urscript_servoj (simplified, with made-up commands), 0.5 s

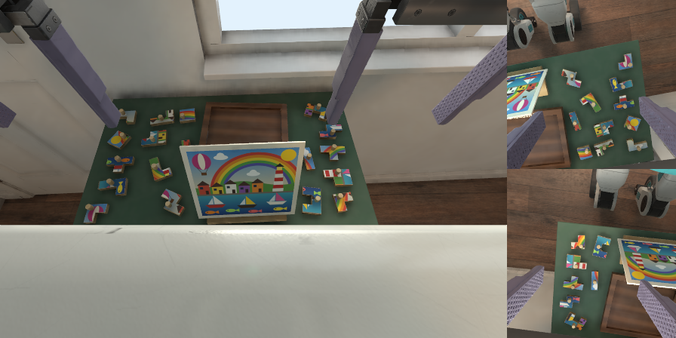R joints 121 47 -91 121 -60 97 -104, 332 -170 303, 0 0 -100, 0 100 0, 128. L joints 124 62 -95 124 -63 102 -116, 331 251 298, 0 0 -100, 0 100 0, 128. Torso joints 333. Base. Head 0 62. Camera 134 0 523, 47 0 -88, 0 -100 0
right: servoj([2.1077, 0.8175, -1.5814, 2.1159, -1.0547, 1.6998, -1.8151])
right: rq_move(0)
left: servoj([2.1582, 1.0794, -1.6544, 2.1578, -1.0955, 1.7778, -2.0249])
left: rq_move(0)
set_torso([0.333])
set_base([0.000, 0.000, 0.0000])
set_head([-0.0001, 1.0829])

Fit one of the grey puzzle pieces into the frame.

left: servoj([2.1259, 1.1257, -1.6674, 2.1934, -1.1386, 1.7606, -2.0398])
left: rq_move(80)
set_base([0.000, 0.000, -0.0003])
set_head([-0.0021, 1.0811])
